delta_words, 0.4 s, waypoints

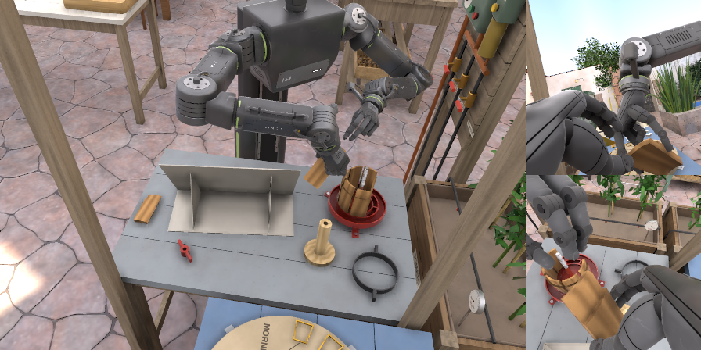R 201 731 816, -21 80 57, 81 46 -36, 44, tips 12 9 104, 20 65 105, 5 67 105, -8 35 47, -18 35 42. L 254 676 866, -58 63 -52, -3 63 78, 29, tips 13 -18 105, 20 -60 106, 6 -60 105, -9 -34 55, -18 -33 50. Base. Camera 1837, 2 69 72, 100 -3 0

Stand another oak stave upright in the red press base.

R near 1 tipaway 0 close 15t503521497i499489498m500489498r499501500l500500500 L left 32 down 28 near 27 tipaway 3 cw 1 close 1t500500500i500500500m500501500r500500500l500500500 B500500500
